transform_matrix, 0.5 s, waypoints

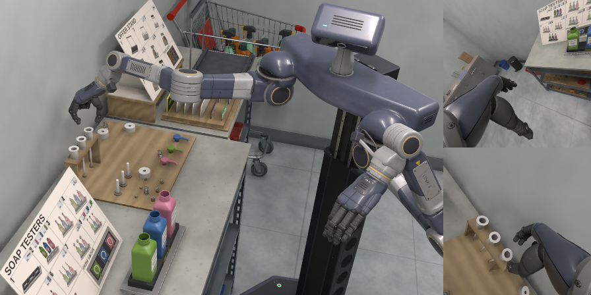R 542 -622 212, 1 0 -100, 89 -46 1, 46, tips 15 17 124, 24 78 125, 6 78 125, -10 40 66, -21 39 59. L 349 350 381, 0 0 -100, -100 0 0, 96, tips 15 12 123, 21 -106 124, 4 -106 125, -13 -107 122, -28 -104 102. Base. Camera 1238 943 1286, -52 -63 -57, -80 60 6
right matrix: 0.461 0.887 0.007 0.542 0.887 -0.461 -0.004 -0.622 0.000 0.008 -1.000 0.212; gripper: 0.046; thumb: 0.015 0.017 0.124; index: 0.024 0.078 0.125; middle: 0.006 0.078 0.125; ring: -0.010 0.040 0.066; little: -0.021 0.039 0.059
left matrix: 0.000 -1.000 -0.003 0.349 -1.000 0.000 -0.001 0.350 0.001 0.003 -1.000 0.381; gripper: 0.096; thumb: 0.015 0.012 0.123; index: 0.021 -0.106 0.124; middle: 0.004 -0.106 0.125; ring: -0.013 -0.107 0.122; little: -0.028 -0.104 0.102
base: 0.000 0.000 0.000

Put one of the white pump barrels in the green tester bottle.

right matrix: 0.456 0.890 0.004 0.542 0.890 -0.456 -0.005 -0.621 -0.002 0.006 -1.000 0.191; gripper: 0.037; thumb: 0.015 0.022 0.124; index: 0.024 0.073 0.125; middle: 0.006 0.074 0.125
left matrix: 0.001 -1.000 -0.002 0.349 -1.000 -0.001 -0.002 0.350 0.002 0.002 -1.000 0.381
